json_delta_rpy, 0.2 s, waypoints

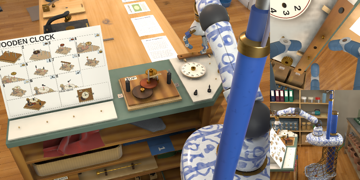R 642 -126 962, -1 -1 -100, 100 -5 -1, 55, tips 0 -36 137, 31 18 137, -31 18 137. Base. Camera -460 484 1788, 73 -19 -65, -29 -95 -5

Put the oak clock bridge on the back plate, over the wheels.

{"arm": {"position": {"x": 0.8, "y": -1.7, "z": -2.6}, "rotation": {"roll": -0.1, "pitch": -0.4, "yaw": 0.0}, "thumb": {"thumb_x": 0.0, "thumb_y": 0.7, "thumb_z": -0.6}, "index": {"index_x": 0.2, "index_y": 0.2, "index_z": 0.1}, "middle": {"middle_x": -0.7, "middle_y": -0.5, "middle_z": 0.2}}}
